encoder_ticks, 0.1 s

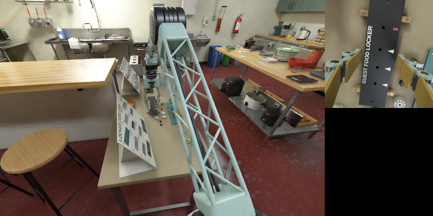R joints 16 51 77 0 51 6, 927 -253 39, 0 0 -100, -38 -92 0, 84. Torso joints 34. Base. Head -31 36. Camera 56 165 679, 69 -41 -59, -51 -86 0
2228,2630,2928,2049,2633,2122,84,34,0,0,2048,1697,2458

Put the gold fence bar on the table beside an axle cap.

2229,2609,2920,2049,2663,2155,124,34,0,0,2048,1697,2458
